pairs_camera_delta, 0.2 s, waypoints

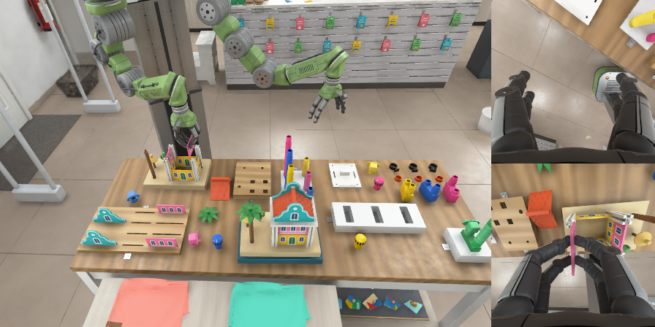R -222 -84 1244, 10 74 66, -99 0 16, 0, tips 19 -7 146, 18 7 146, -18 7 146, -18 -7 146. L 360 -221 1375, 4 73 68, -90 33 -30, 126, tips 18 74 147, 18 -74 147, -18 -74 147, -18 74 147. Base. Camera 986, -4 -73 -68

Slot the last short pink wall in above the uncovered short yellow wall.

R: position x=+7 y=-5 z=+11 rotation rx=+0.2 ry=-2.4 rz=-2.4 thumb thumb_x=+0 thumb_y=+16 thumb_z=-8 index index_x=+0 index_y=-24 index_z=-14 middle middle_x=+0 middle_y=-24 middle_z=-13 ring ring_x=+0 ring_y=+23 ring_z=-13 | L: position x=+0 y=+0 z=+0 rotation rx=-0.1 ry=+0.0 rz=+0.0 | base forward=+0 left=+0 turn_left=+0.0
